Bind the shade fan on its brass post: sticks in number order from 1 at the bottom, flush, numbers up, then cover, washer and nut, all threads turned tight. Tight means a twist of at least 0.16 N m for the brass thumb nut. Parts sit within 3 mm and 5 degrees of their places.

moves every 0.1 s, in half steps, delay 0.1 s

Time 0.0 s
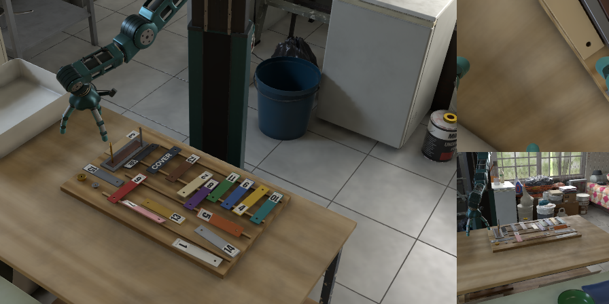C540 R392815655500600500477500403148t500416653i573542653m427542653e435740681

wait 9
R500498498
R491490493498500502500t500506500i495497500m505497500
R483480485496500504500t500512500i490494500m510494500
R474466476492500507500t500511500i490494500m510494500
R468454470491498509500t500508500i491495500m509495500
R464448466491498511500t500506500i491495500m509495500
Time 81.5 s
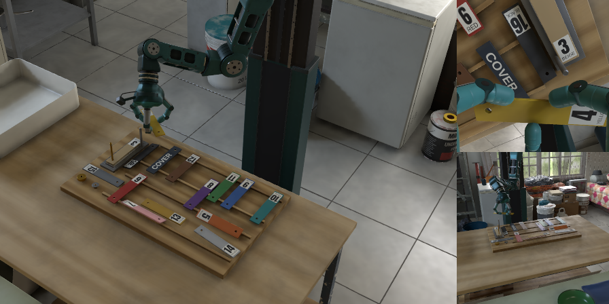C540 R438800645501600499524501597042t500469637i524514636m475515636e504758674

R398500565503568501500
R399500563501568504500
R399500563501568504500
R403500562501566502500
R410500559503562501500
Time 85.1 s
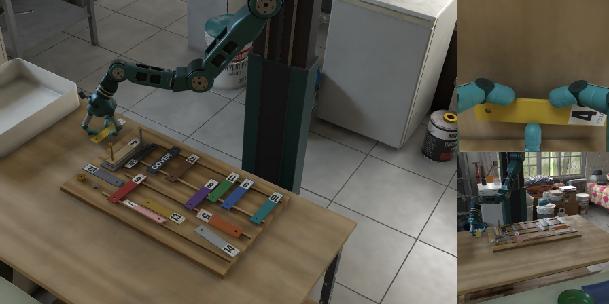C540 R401832670500600500589500545042t500469637i524514636m475515636e483777678

R502514499t500501499m505497498
R500506500t500500499i499500499m503498499
R500504500t500499500i503502501m499500501
Rt500498500i505503502m497502502
Rt500498501i505503503m496502502
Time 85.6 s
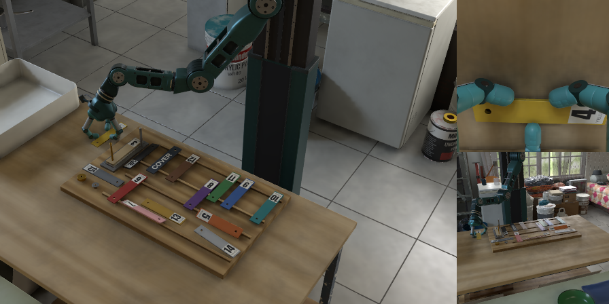C540 R401835669500600500589500545043t500469637i525514636m474515637e483777678

Rt500498502i503502502m496502502
Rm498501501
R502498499
R502484499500498500500t500499499
R502468499500492500500t500499500
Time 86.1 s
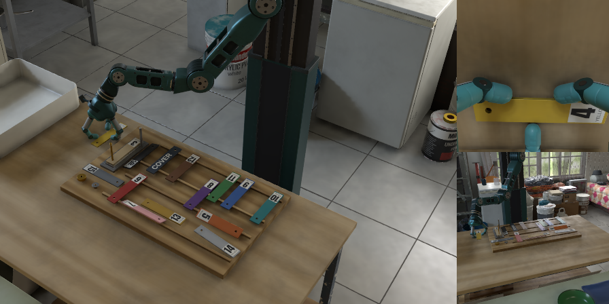C540 R402834669500600501589500545051t500467639i529517639m471517639e483778678

R504468499498468501500
R508478497497442499500
R510488499499422498500
R511492496500414500500
R511494496500414500500
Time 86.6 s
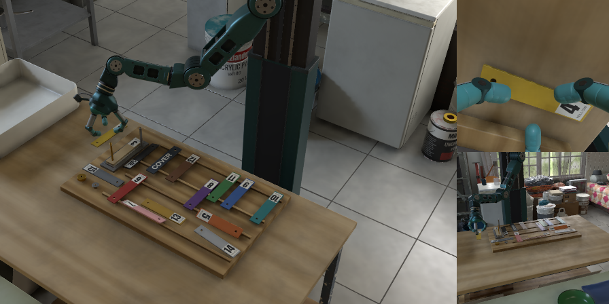C540 R404829669500600500556500583051t500466639i529517639m471517639e479775681

R511494496499422498500
R508494497499438498500
R506496498497456499500
R502498499498476501500
R502500499500492500500
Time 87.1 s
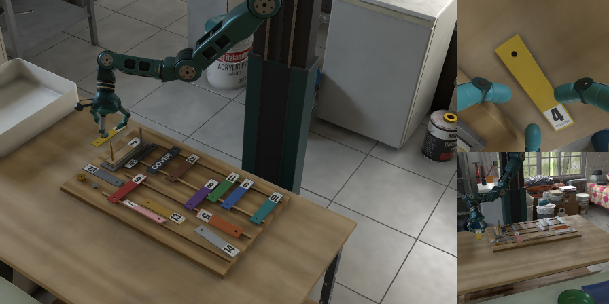C540 R405828668500600500510500600051t500466639i529517639m471517639e473769682

hold
hold
R500518500
R500536500
R500538500
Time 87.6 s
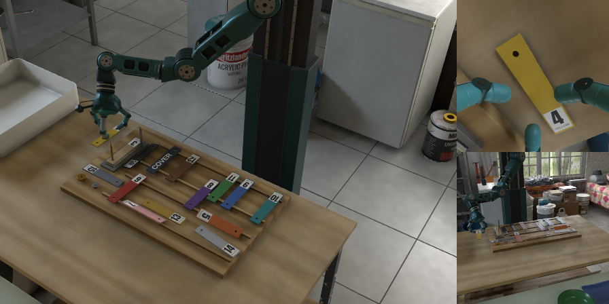C540 R406831668500600500510500600051t500466639i529517639m471517639e473769682

R500526500
R500518500
R502514499
R500508500
hold
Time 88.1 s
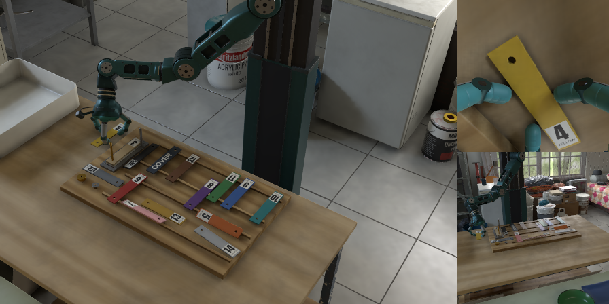C540 R405835668500600500510500600051t500466638i529517638m471517638e472769682

hold
Rt500503498i498499498m503499498
Rt500505498i496498498m505497498
hold
Ri496497500m504498500
Ri500500501m504498500
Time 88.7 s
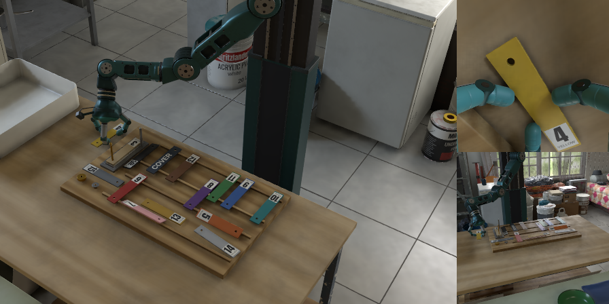C540 R405836668500600500510500600043t500470636i526515636m475515636e472769682

Rt500501500m500500499
Rt500504500m500500499
Rt500502500i497499499m502499499
Rt500504498i495497497m505497498
Ri494497497
hold
Rt500502499i495497498
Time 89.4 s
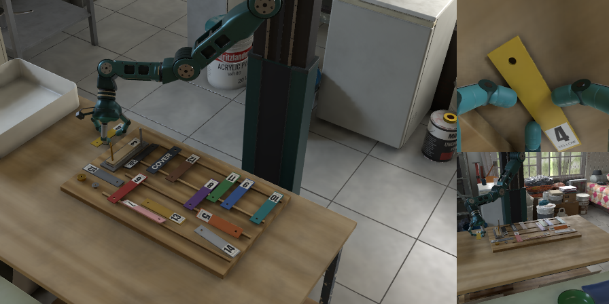C540 R405836668500600500510500600040t500473636i526515636m476514636e472769682

R501498502
R503482501
R500462500
R500436500i494497498
R500418500
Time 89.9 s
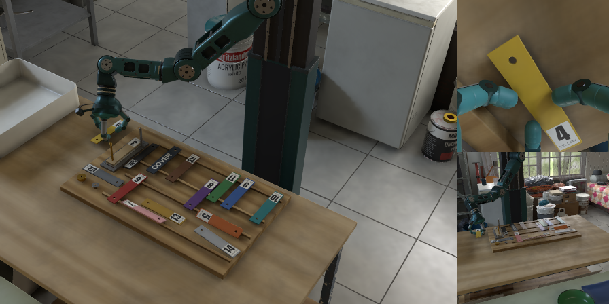C540 R405829668500600500510500600039t500473636i527515636m478513635e473769682

R500404500
R499400498
R504402488
R513416470501498497500
R524450441499494498500
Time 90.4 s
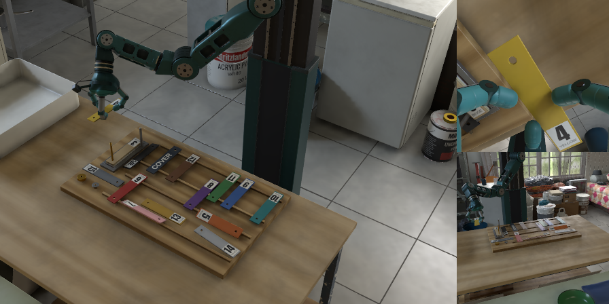C540 R407805665500600500509500600039t500473636i526515637m478513635e471767681

R534482416499492498500
R540504408
R536508415500496500500
R528512435
R520510455
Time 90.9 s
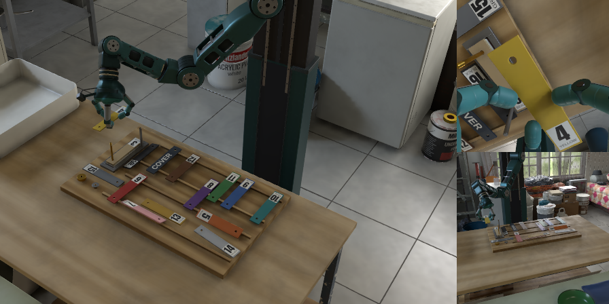C540 R415804645500600500504500600039t500473636i526515637m478513635e476771671

R509506478
R503502490
hold
hold
R521506482
R539510467
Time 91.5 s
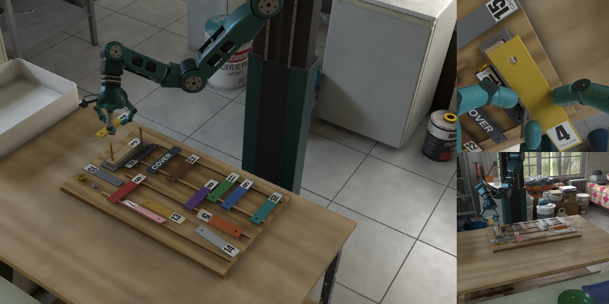C540 R416804642500600500505500600039t500473636i526515637m478513635e478773669

R542510464
R531506472
R516504484
R505506496
R498512501
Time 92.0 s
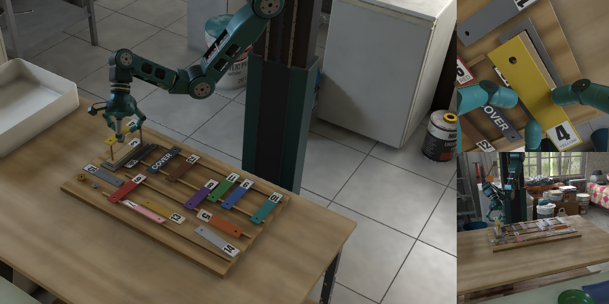C540 R424806635500600500505500600039t500473636i526515637m478513635e483776667

R500516500
R500512500
hold
hold
hold
